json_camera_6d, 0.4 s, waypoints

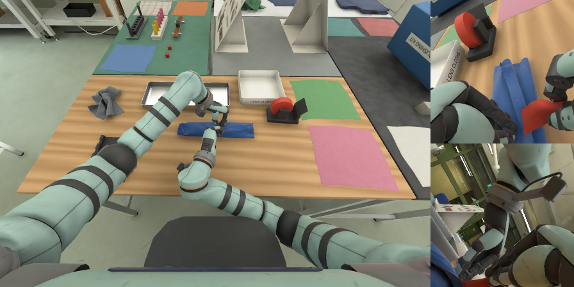R 8 -36 555, 39 -26 88, 7 -95 -31, 0, tips 12 38 105, 19 41 105, 2 39 106. L 17 -67 620, 1 72 70, -90 30 -30, 0, tips 12 -37 103, 18 -44 106, 3 -40 104. Base. Head 0 52. Camera 1349, 0 -51 -86
{"right": {"position": [0.008, -0.036, 0.555], "rotation": [-0.916, -0.188, 0.353, 0.075, -0.948, -0.311], "gripper": 0.000, "thumb": [0.012, 0.038, 0.105], "index": [0.019, 0.041, 0.105], "middle": [0.002, 0.039, 0.106]}, "left": {"position": [0.017, -0.067, 0.620], "rotation": [0.426, 0.627, -0.652, -0.905, 0.299, -0.303], "gripper": 0.000, "thumb": [0.012, -0.037, 0.103], "index": [0.018, -0.044, 0.106], "middle": [0.003, -0.040, 0.104]}, "base": [0.000, 0.000, 0.000], "head": [-0.001, 0.900]}

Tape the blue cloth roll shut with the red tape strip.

{"right": {"position": [0.008, -0.036, 0.555], "rotation": [-0.916, -0.189, 0.353, 0.075, -0.947, -0.311], "gripper": 0.000, "thumb": [0.015, 0.060, 0.095], "index": [0.016, 0.028, 0.098], "middle": [0.004, 0.031, 0.101]}, "left": {"position": [0.019, -0.064, 0.622], "rotation": [0.422, 0.677, -0.603, -0.907, 0.318, -0.277], "gripper": 0.000, "thumb": [0.015, -0.055, 0.094], "index": [0.017, -0.029, 0.099], "middle": [0.004, -0.033, 0.102]}, "base": [0.000, 0.000, 0.000], "head": [0.000, 0.899]}
